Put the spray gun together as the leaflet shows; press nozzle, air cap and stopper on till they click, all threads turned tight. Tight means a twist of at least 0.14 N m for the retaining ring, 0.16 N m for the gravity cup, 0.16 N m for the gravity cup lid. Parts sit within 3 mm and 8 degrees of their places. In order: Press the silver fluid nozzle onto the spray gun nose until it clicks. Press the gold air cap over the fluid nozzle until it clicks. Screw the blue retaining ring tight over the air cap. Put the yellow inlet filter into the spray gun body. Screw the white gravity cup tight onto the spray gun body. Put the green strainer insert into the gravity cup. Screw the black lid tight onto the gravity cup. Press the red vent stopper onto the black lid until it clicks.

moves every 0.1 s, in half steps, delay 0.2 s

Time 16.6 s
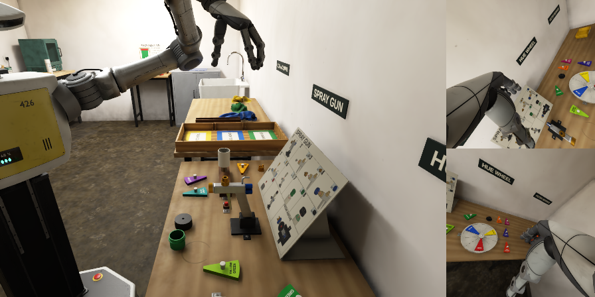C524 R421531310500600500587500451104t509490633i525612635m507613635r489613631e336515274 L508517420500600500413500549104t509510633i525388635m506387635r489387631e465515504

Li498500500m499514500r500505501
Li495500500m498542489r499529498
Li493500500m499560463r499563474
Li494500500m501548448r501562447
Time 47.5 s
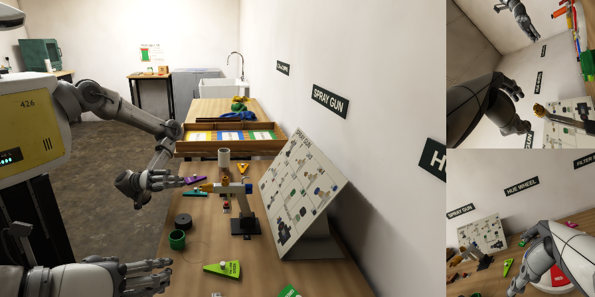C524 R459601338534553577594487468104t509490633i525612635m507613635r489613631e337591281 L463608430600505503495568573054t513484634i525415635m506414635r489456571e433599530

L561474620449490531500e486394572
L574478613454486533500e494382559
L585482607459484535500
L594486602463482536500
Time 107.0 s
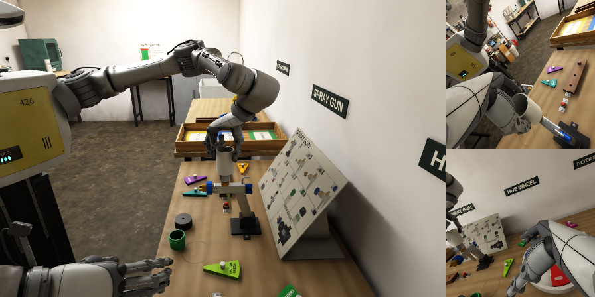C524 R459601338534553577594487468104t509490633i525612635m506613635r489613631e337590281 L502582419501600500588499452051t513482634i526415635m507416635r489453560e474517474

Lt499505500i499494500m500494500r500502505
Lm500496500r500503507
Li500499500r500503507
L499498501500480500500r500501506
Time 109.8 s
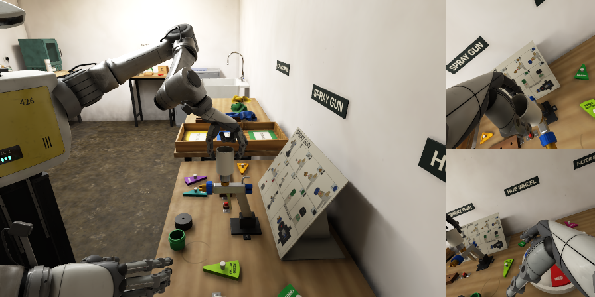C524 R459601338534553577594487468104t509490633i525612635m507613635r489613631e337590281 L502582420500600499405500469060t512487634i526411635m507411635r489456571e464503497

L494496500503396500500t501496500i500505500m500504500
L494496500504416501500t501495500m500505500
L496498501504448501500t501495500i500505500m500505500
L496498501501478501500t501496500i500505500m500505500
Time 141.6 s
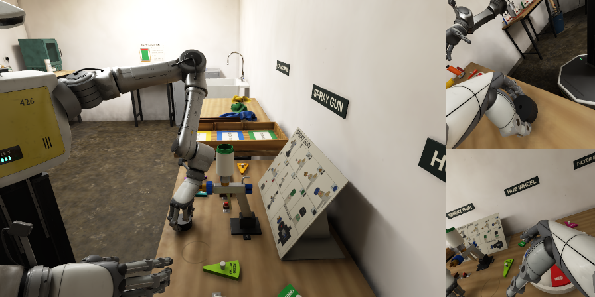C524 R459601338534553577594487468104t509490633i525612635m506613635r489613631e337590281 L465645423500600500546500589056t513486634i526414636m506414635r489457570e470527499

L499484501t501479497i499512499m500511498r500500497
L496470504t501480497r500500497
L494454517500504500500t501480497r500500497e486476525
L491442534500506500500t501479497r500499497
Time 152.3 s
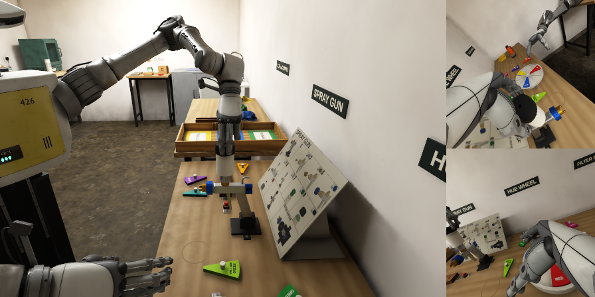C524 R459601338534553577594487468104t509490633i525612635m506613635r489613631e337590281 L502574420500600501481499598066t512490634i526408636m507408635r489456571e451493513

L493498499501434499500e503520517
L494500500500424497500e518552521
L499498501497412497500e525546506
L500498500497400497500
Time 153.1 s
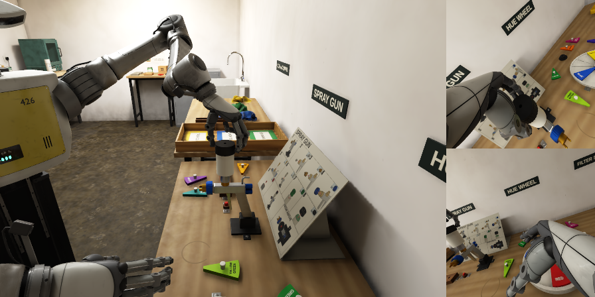C524 R459601338534553577594487468104t509490633i525612635m506613635r489613631e337590281 L502574420500600499401500517066t512490634i526408636m507408635r489456571e455494506

L497498500503382500500t500499500m499501500
L496496501503396500500t501496500i500504500m499504500
L494498500503414500500t501495500i500505500m500505500e511488405
L496498501501446501500m500505500
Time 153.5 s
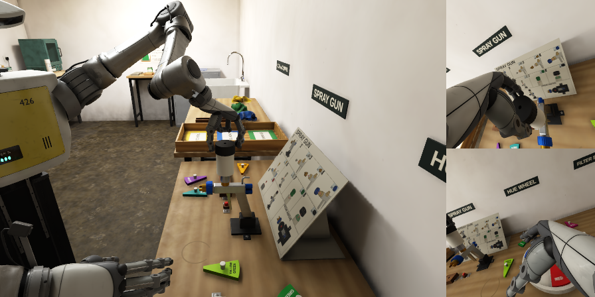C524 R459601338534553577594487468104t509490633i525612635m507613635r489613631e337590281 L502574420501600499422500438066t512490634i526408636m507409635r489456571e460488482

L496498501501476501500t501496500i500505500m500505500
Lt501496500i500505500m500501500
Li499500500
Lt500495500i499502500m500503499
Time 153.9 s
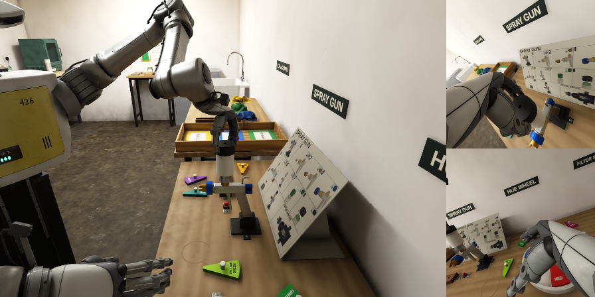C524 R459601338534553577594487468104t509490633i525612635m507613635r489613631e337590281 L501574420501600500446500416056t513485634i526414636m507413636r489456571e460487475

L497498500501518501500t501489499i499505499m500507498r500500497
L499498501501544501500t501483498i499510499m500510498
L497498503500572500500t501484498r500500497
L499498504499594499500t501483497i499510499m500511498r500500497e490516588
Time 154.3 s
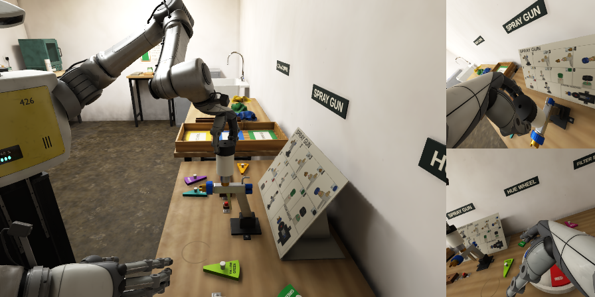C524 R459601338534553577594487468104t509490633i525612635m506613635r489613631e337590281 L501574419500600501439500421054t513484634i525414635m507413635r489456570e460487478

L497498503499604499500t501483497r500500497
L497498503499608501500t501482497r500500497
L497500503499608501500t501482497r500499497e476538607
L497500503499608501500t501482498i500509499r500499497
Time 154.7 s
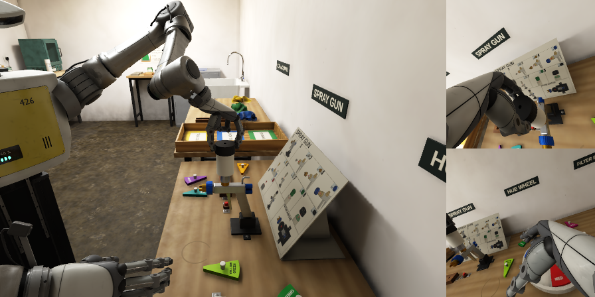C524 R459601338534553577594487468104t509490633i525612635m506613635r489613631e337590281 L501574420500600501403501476053t513484634i525415635m507414635r489456566e457492499

L499498501499606499500t501482497r500499497
L499498501497606500500t500483497r500499497
L499498501499598501500t500482497
L499500501499588501500t500482497r500499498
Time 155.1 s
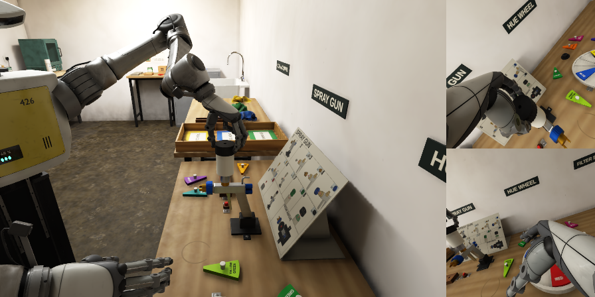C524 R459601338534553577594487468104t509490633i525612635m506613635r489613631e337590281 L501574420501600501414500550053t513484634i526415635m507414635r489455562e452499516

L499500501499582501500t500482498r500499499e506510500
L499498501499580501500t500482497e520532495
L499500501500582500500t500482497e534552489
L499500501501588501500t500482497
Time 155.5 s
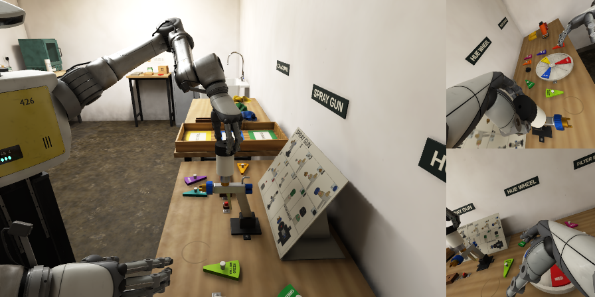C524 R459601338534553577594487468104t509490633i525612635m506613635r489613631e337590281 L502574420501600501460500592053t513484634i526415635m507414635r489454560e452502518

L497498500501596501500t500482497
L496498499500606503500t500483498
L497498500500610503500t500483497
L497498500501610501500t500482497e556530403
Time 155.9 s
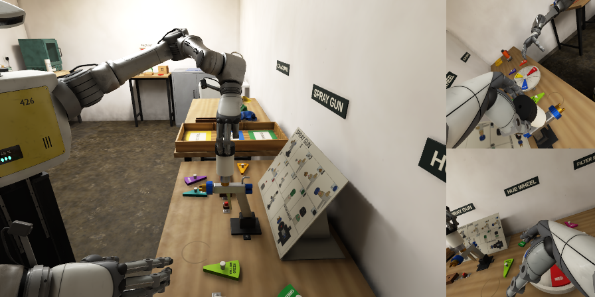C524 R459601338534553577594487468104t509490633i525612635m506613635r489613631e337590281 L502575420501600500523500597053t513484634i526415635m507414635r489454560e460510511

L497498500503608500500t500482497
L496498499503608500500t500482497
L497498500504608501500t500482497e535520393
L497498500504610499500t501482497m499509498e525504394
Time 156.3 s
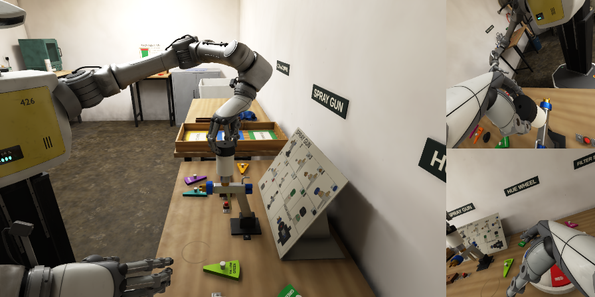C524 R459601338534553577594487468104t509490633i525612635m506613635r489613631e337590281 L502575420501600499585500553053t513484634i526415635m507414635r489454560e470516494

L496498499504610499500t501482497
L496498499504602499500t500489499i499505500m500505499e509492418
L497498500504586499500t500498500i500501500m500501500e498468432
L497498500504562499500t500501500i500499500m500499500e494462448
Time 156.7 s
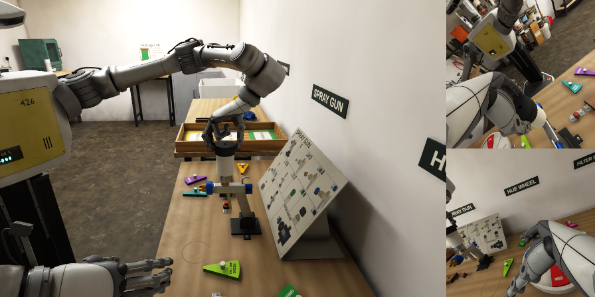C524 R459601338534553577594487468104t509490633i525612635m506613635r489613631e337590281 L502575420500600498596500470054t513485634i526415635m507415635r489454560e473516477

L497498500504534499500i500499500m500499500
Li500499500m500498500
Lt500501500i500499500
Lt499504500i500496500m500496500
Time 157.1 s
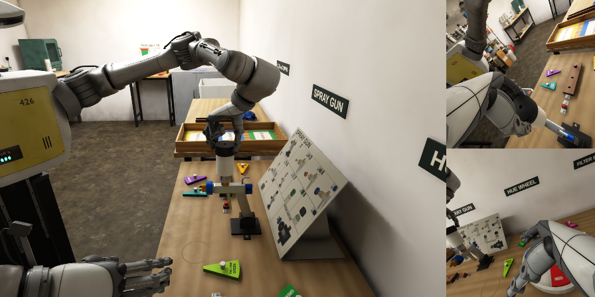C524 R459601338534553577594487468104t509490633i525612635m506613635r489613631e337590281 L501575419500600500583500444057t513486634i526414636m507413635r489454560e472511472

Li500494500m500495500r500502504
Li500495500m500496500r500501506
L496498501500498500500i499498500r500501506
L497498503499478499500r500501506
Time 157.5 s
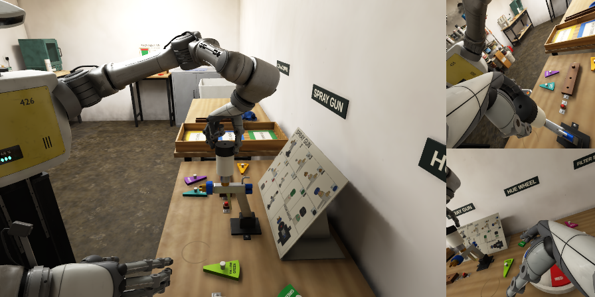C524 R459601338534553577594487468104t509490633i525612635m507613635r489613631e337590281 L502575420500600500583500444065t512489634i526409636m507409635r489455562e472511471

L499498501499448499500r500501505e500498506
L500498503500418500500r500501504
L499496504499398501500e494496545
L497498506497386500500
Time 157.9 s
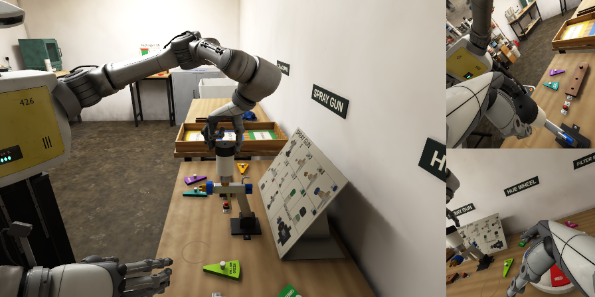C524 R459601338534553577594487468104t509490633i525612635m507613635r489613631e337590281 L501575419501600500594499466066t512490634i525408636m507408635r489456570e472510475

L497498503497382500500e479484582
L497498503497380500500
L497496503497380500500e461474594
L497496503497382500500
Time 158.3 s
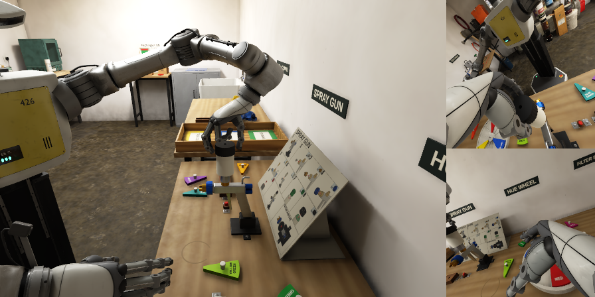C524 R459601338534553577594487468104t509490633i525612635m507613635r489613631e337590281 L502575420501600501589499545066t512490634i525408636m507408635r489457571e467507492

L497496503497382500500e448464581
L496498501497390500500
L496498501497398497500e450450540
L496498499497410497500
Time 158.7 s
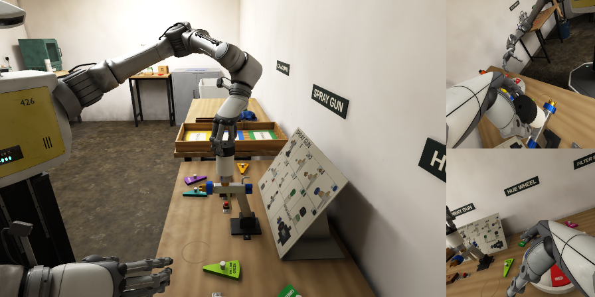C524 R459601338534553577594487468104t509490633i525612635m507613635r489613631e337590281 L502575420500600501526499597066t512490634i525408636m507408635r489457571e457499509

L494496497497430497500
L494496497499444499500e471432470
L497498500500450497500e478448474
L496498501501450499500e492488500
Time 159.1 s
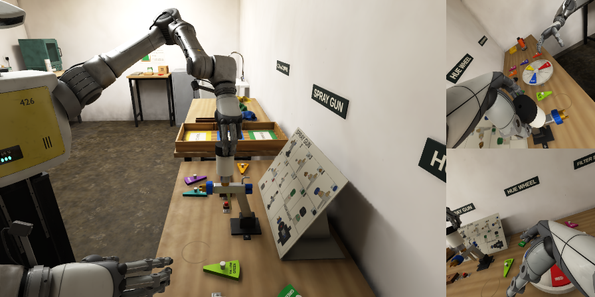C524 R459601338534553577594487468104t509490633i525612635m507613635r489613631e337590281 L502575420500600500468500595066t512490634i525408636m507408635r489457571e448487509

L493500501500444500500e510536527
L497498503499430499500e522560534
L500498503497418497500e532562516
L500498500499404499500e540544483
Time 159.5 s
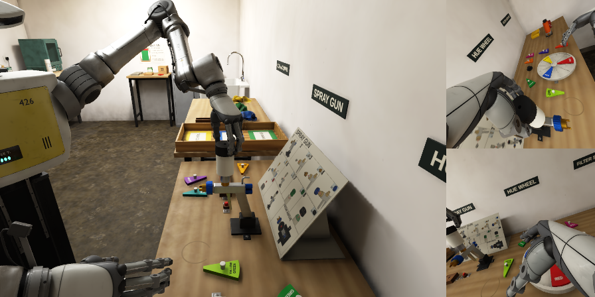C524 R459601338534553577594487468104t509490633i525612635m507613635r489613631e337590281 L501575420499600501429499570066t512490634i525408636m507408635r489457571e448491513

L497498497499392499500
L496498496500384500500
L496496496501382499500e533460379
L497498497503382500500
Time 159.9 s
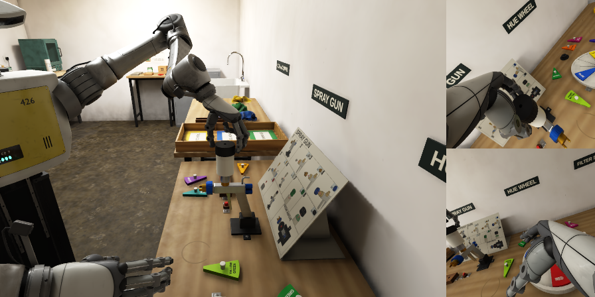C524 R459601338534554577594487468104t509490633i525612635m507613635r489613631e337590281 L502575420500600499401500514066t512490634i525408636m507408635r489457571e456494505

L497498500503384500500t500499500m500501500e521466367
L496498499501396501500t501495500i500504500m500505500
L494498500501416501500i500507500
L496500501501448501500t501495500i500504500m500505500
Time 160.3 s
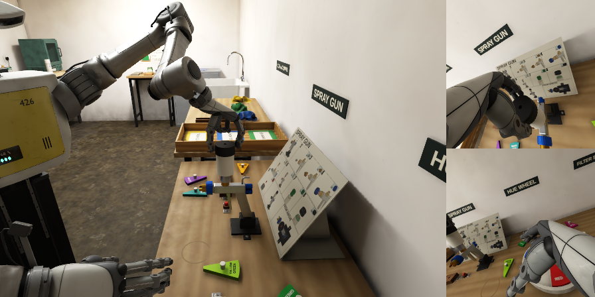C524 R459601338534553577594487468104t509490633i525612635m506613635r489613631e337590281 L502575420501600499423500436066t512490634i525408636m507408635r489457571e460488482

L496498501t501496500i500505500m500505500
Lt500501500i500500499m500505500
Lt500495500i500503500m500503500
L497498500501502501500t500488499i500506499m500505498r500500497
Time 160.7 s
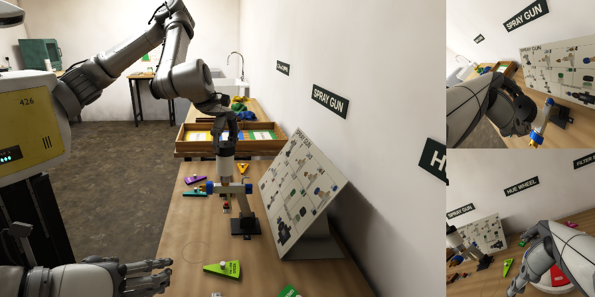C524 R459601338534553577594487468104t509490633i525612635m506613635r489613631e337590281 L501575420501600499446500416056t513485634i526413636m507413636r489457571e461488476

L497498500501520501500t501482498i499509500m500507498
L499500501500546500500t501484498i499509499m500508498r500500497
L497498503499574499500t501483498i499511499m500511498r500500497e491506562
L499498504499596499500t501484498r500500497
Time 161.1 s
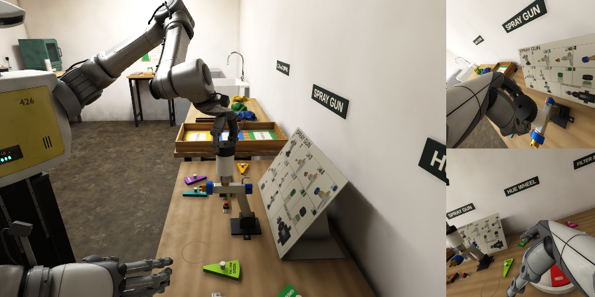C524 R459601338534553577594487468104t509490633i525612635m506613635r489613631e337590281 L501575419500600500438500421053t513483634i525414636m507414635r489456568e461488479

L499500501500606500500t501483497r500500497
L499500501500608500500t501483497m499509498r500499497e483534606
L497500500500608500500t501482497r500499497
L497500500497608500500t501482497i499509499r500499497
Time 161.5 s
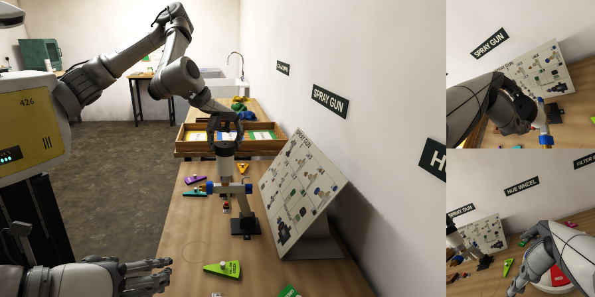C524 R459601338534553577594487468104t509490633i525612635m507613635r489613631e337590281 L501575420500600501403500478053t513484634i526415635m507415635r489456565e457492499

L497500503497606500500t501482497m500509498r500499498e471532582
L497500503497604500500t501482497r500499498e477526559
L497498500499596501500t500483498r500499499
L499500501499588501500t500483498i500510499r500499499
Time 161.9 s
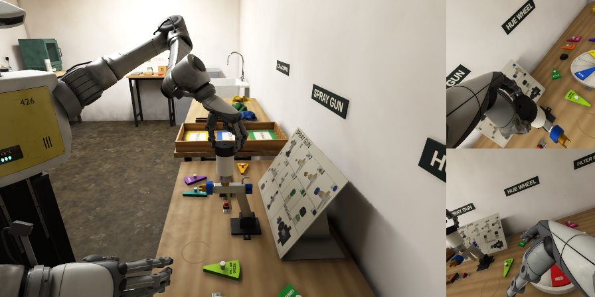C524 R459601338534553577594487468104t509490633i525612635m506613635r489613631e337590281 L501575420500600501414500552053t513483634i525414635m506414635r489455561e452499516

L499500501500580500500t500483498e506512500
L497500500500580500500t500483497e520532495
L497500500500580500500t500483497e533550490
L497500500500584500500t500483497
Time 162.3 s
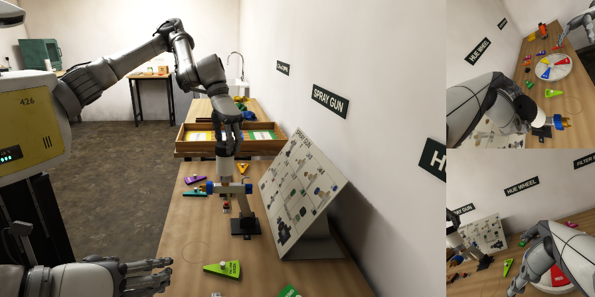C524 R459601338534553577594487468104t509490633i525612635m507613635r489613631e337590281 L502575420500600500467500594053t513484634i526415635m506415635r489454560e452502518

L496500501500596500500t500482497
L496498499501606501500t500483498
L497498500501610501500t500483498
L497498500501610501500t500482497e555530404
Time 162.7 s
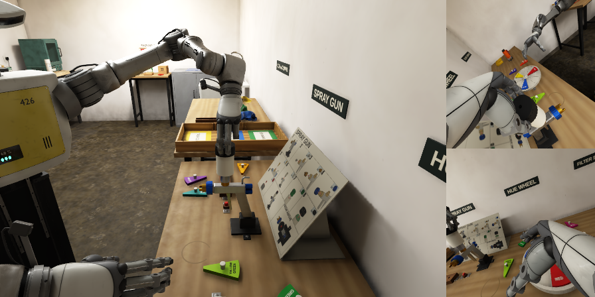C524 R459601338534553577594487468104t509490633i525612635m506613635r489613631e337590281 L502575420501600500523500597053t513483634i526415636m506415635r489454560e460511511

L496498501501608501500t500482497
L496498501503608500500t500482497e542522394
L496498501503610500500t500482497e534516394
L496498501504610499500t500482497e525506397
